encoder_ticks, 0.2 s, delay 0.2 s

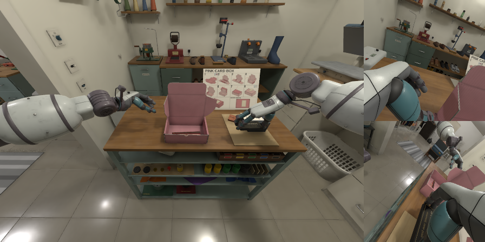R joints 101 70 -71 99 115 -68 -70, 691 -354 945, 17 1 -99, 0 100 1, 110, tips 22 -9 153, 29 122 156, 5 122 155. L joints 106 62 -85 110 53 -29 98, 806 166 984, 19 -76 -62, -97 -24 0, 48, tips 21 -24 153, 30 -92 154, 6 -92 154. Torso joints 403. Base. Head 0 40. Camera 232 0 1363, 77 0 -64, 0 -100 0
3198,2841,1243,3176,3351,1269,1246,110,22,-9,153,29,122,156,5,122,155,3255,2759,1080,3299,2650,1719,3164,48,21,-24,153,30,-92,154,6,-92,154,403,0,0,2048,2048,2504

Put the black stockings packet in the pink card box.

3222,2759,1220,3228,3277,1319,1391,96,21,8,156,29,115,157,5,113,155,3254,2758,1080,3298,2649,1719,3165,48,21,-23,153,30,-92,154,6,-92,154,403,0,0,2048,2048,2504
